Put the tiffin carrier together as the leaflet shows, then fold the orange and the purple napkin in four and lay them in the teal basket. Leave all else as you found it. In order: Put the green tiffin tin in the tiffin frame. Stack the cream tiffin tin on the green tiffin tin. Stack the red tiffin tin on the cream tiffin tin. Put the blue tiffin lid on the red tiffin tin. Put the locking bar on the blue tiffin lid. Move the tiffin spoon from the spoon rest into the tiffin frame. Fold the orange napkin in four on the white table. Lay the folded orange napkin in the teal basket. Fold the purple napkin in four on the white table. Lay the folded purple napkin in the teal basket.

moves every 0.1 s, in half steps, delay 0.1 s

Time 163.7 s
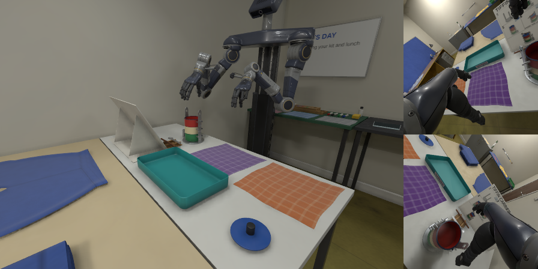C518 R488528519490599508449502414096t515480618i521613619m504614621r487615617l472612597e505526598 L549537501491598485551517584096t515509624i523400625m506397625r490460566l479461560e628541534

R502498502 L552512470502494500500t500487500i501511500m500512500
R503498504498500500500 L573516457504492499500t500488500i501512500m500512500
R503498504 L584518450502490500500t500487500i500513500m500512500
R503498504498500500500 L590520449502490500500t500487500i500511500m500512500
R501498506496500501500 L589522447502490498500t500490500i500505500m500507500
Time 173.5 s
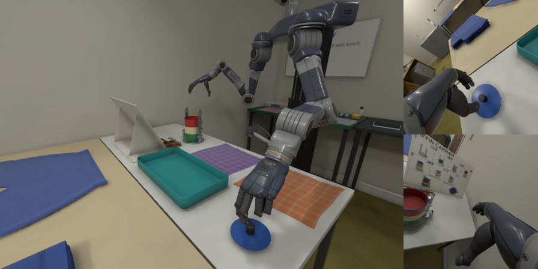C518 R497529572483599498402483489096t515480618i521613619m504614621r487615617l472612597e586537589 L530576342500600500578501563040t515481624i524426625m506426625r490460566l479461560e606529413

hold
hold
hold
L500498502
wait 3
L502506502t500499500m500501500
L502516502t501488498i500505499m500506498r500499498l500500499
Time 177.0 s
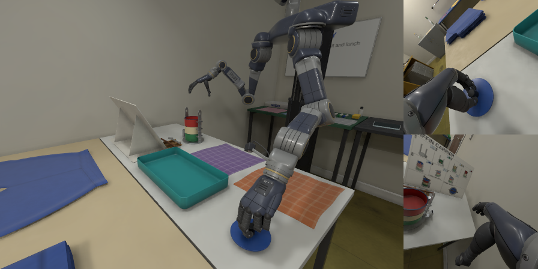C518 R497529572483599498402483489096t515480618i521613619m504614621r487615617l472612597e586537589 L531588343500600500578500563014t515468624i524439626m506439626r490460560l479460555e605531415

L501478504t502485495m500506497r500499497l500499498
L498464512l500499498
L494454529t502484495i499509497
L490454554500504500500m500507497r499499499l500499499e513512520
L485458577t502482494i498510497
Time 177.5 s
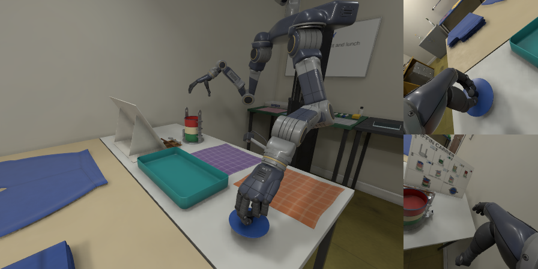C518 R497529572483599498402483489096t515480618i521613619m504614621r487615617l472612597e586537589 L530580347500600500578500563014t515468624i524439625m506439625r490459557l479459552e606532416

L479460590500506500500m499508497r500498499
L478462596500506500500
L476464598502506500500
L476466598502506500500
L478466598500506500500e499512533
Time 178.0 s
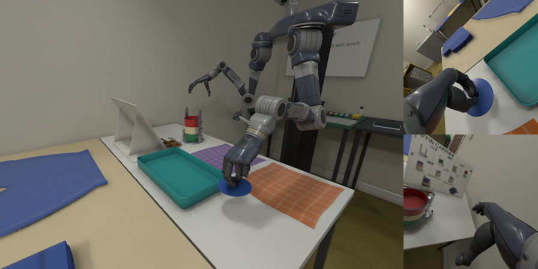C518 R497529572483599498402483489096t515480618i521613619m504614621r487615617l472612597e586537589 L524570373500600500581500559014t515468624i524439626m506440625r490457556l478459551e608538428

L478464598500506500500e498510529
L478464598502506500500
L476464598502506500500
L478464596500506498500
L478466598500506498500
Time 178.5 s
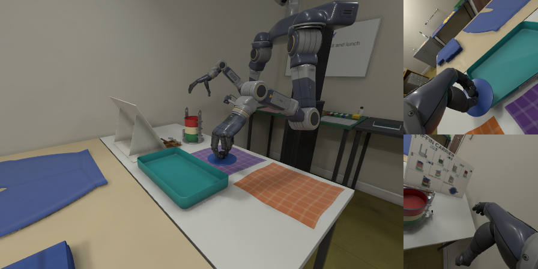C518 R497529572483599498402483489096t515480618i521613619m504614621r487615617l472612597e585537589 L517560400500600500584500554014t515468624i524439626m506440625r490457556l478459551e607541438

L478466598502506500500
L478464596502506500500e483494480
L478464596500506500500e473490468
L478464596500506500500e462490463
L478466598502506500500e450486463
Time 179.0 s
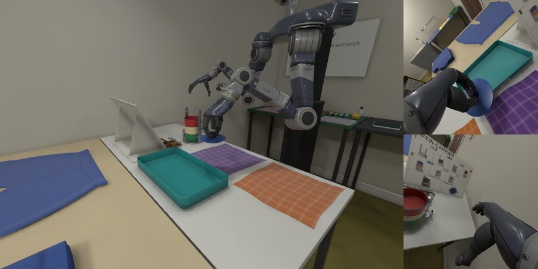C518 R497529572483599498402483489096t515480618i521613619m504614621r487615617l472612597e586537589 L511551427500600500587500550014t515468624i524439626m506440625r490457556l478459551e602540435

L478464596502506500500e436480465
L478464596500506500500e425478470
L478464596500506500500e417474482
L478464596502506500500e412470494
L478464598502506500500e410468507
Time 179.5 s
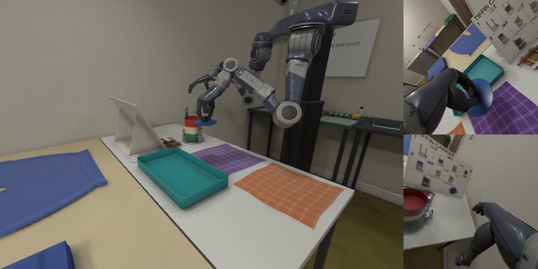C518 R497529572483599498402483489096t515480618i521613619m504614621r487615617l472612597e586537589 L504541454500600500589500545014t515468624i524439626m506440625r490457556l478459551e583534428

L478464598500506500500e410466519
L478464596500506500500e413464531
L479464596500508500500e419462540
L479464596500506502500e426460549
L478472598502506502500e437462556
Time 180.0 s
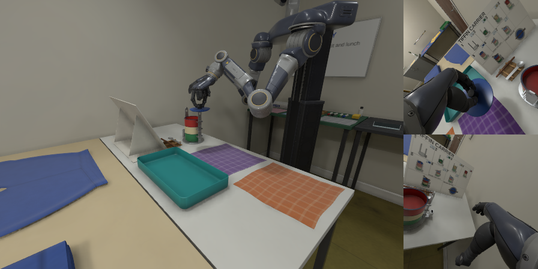C518 R497529572483599498402483489096t515480618i521613619m504614621r487615617l472612597e586537589 L497532481500600499592500539014t515468624i524439626m506440625r490457556l478459551e559524435

L478482598502506500500e448464560
L479498596500506500500e459470563
L479510596500506502500e471476563
L479518592502506502500e478480560
L480522586502506502500e484480557
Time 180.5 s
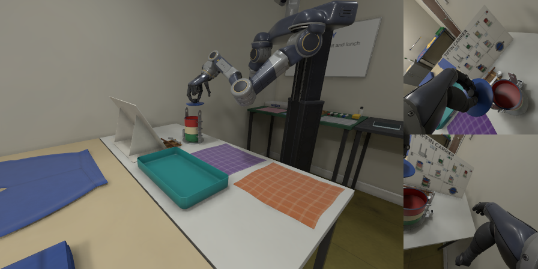C518 R497529572483599498402483489096t515480618i521613619m504614621r487615617l472612597e586537589 L491531508500600499594500534014t515468624i524439626m506440625r490457556l478459551e545515452

L485518565
L492510542500502500500t501483495i498511496m500507497
L496504517500502500500
L500500502
hold
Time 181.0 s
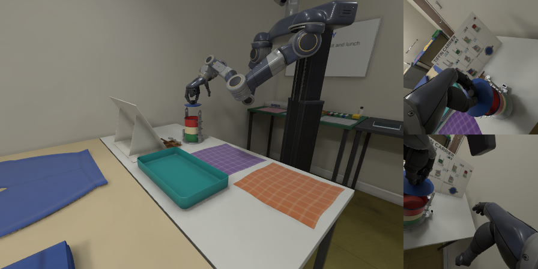C518 R497529572483599498402483489096t515480618i521613619m504614621r487615617l472612597e586537589 L488534522501600499595500532014t515468624i523439625m506440625r490457556l478459551e543511463

hold
hold
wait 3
L503498495
hold
hold
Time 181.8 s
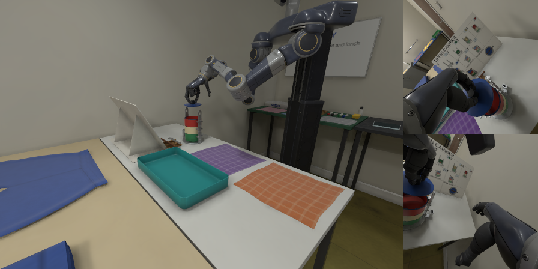C518 R497529572483599498402483489096t515480618i521613619m504614621r487615617l472612597e586537589 L488535521500600500595500532014t515468625i523439625m506440625r490457556l478459551e543511462

hold
L502504500
L502512500502500502500
L504524497
L504534497500500502500
L502542498500500502500
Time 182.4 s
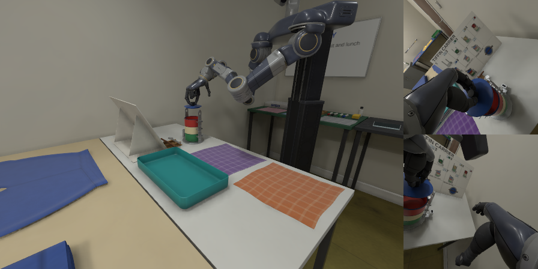C518 R497529572483599498402483489096t515480618i521613619m504614621r487615617l472612597e586537589 L488538521500600500595500532014t515468625i523439625m506440625r490457556l478459551e544513462

L502546498t503483494
L501544496
L503538495
L503530495
L502522498
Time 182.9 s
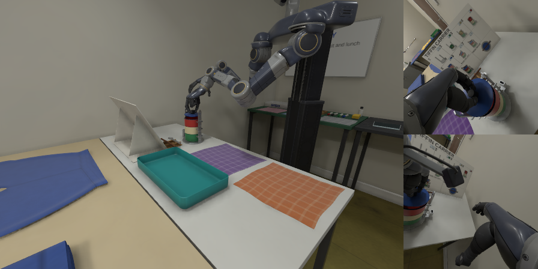C518 R497529572483599498402483489096t515480618i521613619m504614621r487615617l472612597e586537589 L488550521499600500595501532014t515468624i523439625m506440625r490457556l478459551e548518460

L502514498
L502508498
hold
hold
L504498499
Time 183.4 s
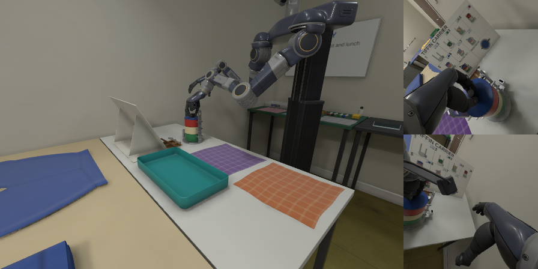C518 R497529572483599498402483489096t515480618i521613619m504614621r487615617l472612597e586537589 L488554521499600500595501532014t515468624i523439625m506440625r490457556l478459551e549519460

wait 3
Lt501491498i499506499m500503499
Lt499500500i500501500m500501500
Lt500501500i500499500m500499500
L502500498t500502500i500497500m500497500
Lt500503500i500496500m500496500
Lt500506500i500494500m500493500r500501502l500501501
Lt500504500r500503503l500501504
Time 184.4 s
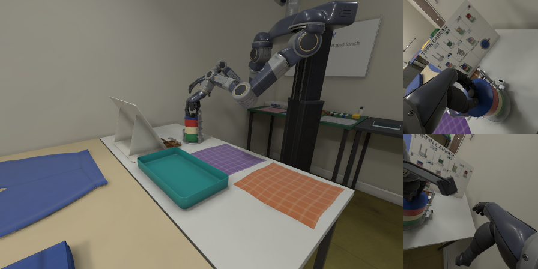C518 R497529572483599498402483489096t515480618i521613619m504614621r487615617l472612597e586537589 L488554521499600500595501532022t515473625i523435626m506436625r490457556l478459551e549519460

Lr500502506l500501503
Lr500501504l501501505
Ll501501504
L502492498m501499500r500500502l501501504
L502480498l500500502e490490497
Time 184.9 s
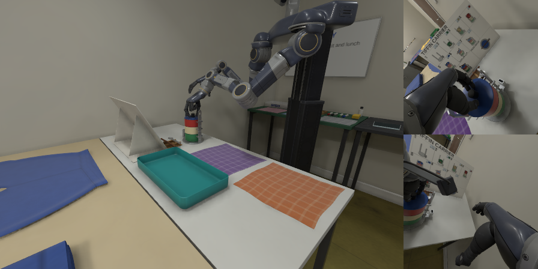C518 R497529572483599498402483489096t515480618i521613619m504614621r487615617l472612597e586537589 L488554521499600500595501532029t515476625i523431626m506431625r490460562l479461558e549519460

L502462498r500500502e486484498
L501440496r500500502l500500501e482478503
L494432485500496500500e480474501
L481438468500494500500r500500502e479476493
L467464452502490498500e484482484
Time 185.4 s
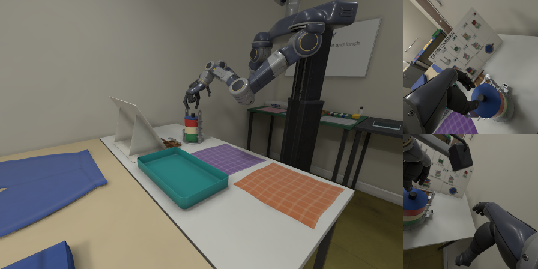C518 R497529572483599498402483489096t515480618i521613619m504614621r487615617l472612597e586537588 L486540519499600501594501534030t515476625i523431626m507430625r491460565l479461560e545515460

L459496439501488496500
L454526436502486498500
L459552441502484498500
L464570447502484498500
L468578448502484498500
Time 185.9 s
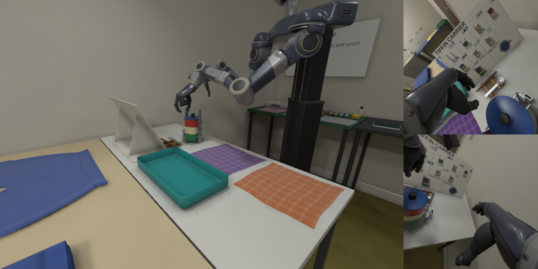C518 R497529572483599498402483489096t515480618i521613619m504614621r487615617l472612597e586537589 L475546503502600502589497545030t515476625i523431626m507430625r491460566l479461560e544514455

L469580450502484498500
L467582450502484498500
L469580452500484498500
L471574456500484498500
L477558465502488500500
